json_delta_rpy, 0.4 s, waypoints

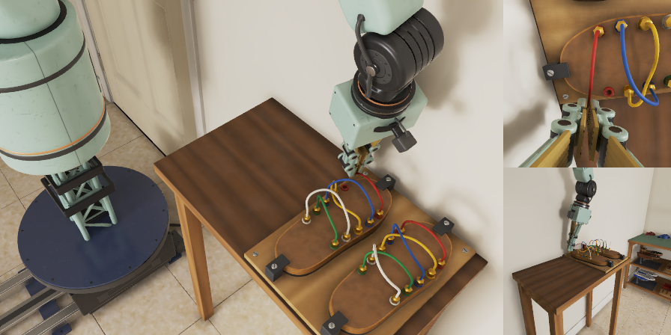R 365 -690 76, 19 18 -97, -94 33 -12, 2. Base. Camera -177 -1022 760, 42 50 -75, 76 -65 0

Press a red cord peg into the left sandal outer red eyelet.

{"arm": {"position": {"x": -7.7, "y": 4.7, "z": 17.3}, "rotation": {"roll": -15.8, "pitch": -3.5, "yaw": 3.1}, "grip": 0.00}, "base": {"forward": 0.1, "left": -0.1, "turn_left": 0.0}}
